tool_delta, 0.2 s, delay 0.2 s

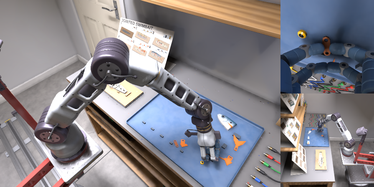R 242 791 359, 28 88 -38, 43 24 87, 7, tips 18 -12 131, 18 11 130, -18 6 130, -18 -6 129. Base. Camera 806, -7 72 69, 100 9 0

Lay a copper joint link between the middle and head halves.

R510500436499502503493t500503498i500495498m500499500r500501500
